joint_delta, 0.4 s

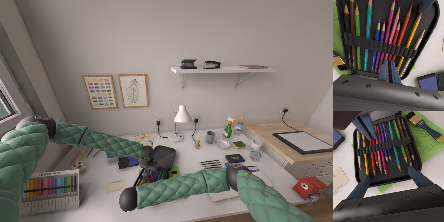R joints 62 6 -103 110 27 -101 116, 541 196 51, 56 -9 -83, -17 -99 0, 104. L joints 88 45 -120 112 68 -59 -114, 677 201 56, 11 -2 -99, 16 99 0, 7. Torso joints 740. Base. Camera 154 16 791, 89 13 -43, 14 -99 0

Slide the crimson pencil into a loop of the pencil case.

R496503498494500512498501 L500507499511497498504493 T499 B500500500
